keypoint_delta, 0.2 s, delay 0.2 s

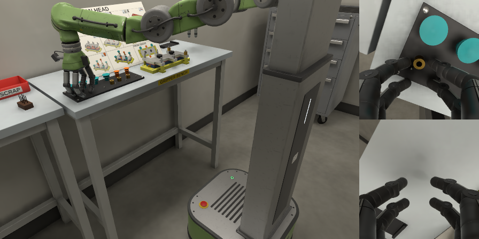R 65 304 1453, 0 100 0, -6 0 -100, 33, tips 19 -24 147, 18 25 147, -18 24 147, -18 -24 147. L -364 374 848, 0 100 0, 32 0 95, 25, tips 18 20 146, 18 -20 146, -18 -20 147, -18 20 146. Base. Camera 1258, -1 51 86, 100 2 0

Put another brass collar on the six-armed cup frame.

R500500500500500495500500504i500500500m500500500r500500500 L500500500497500492503500508t500496500i500504500m500505500r500495500 B500500500
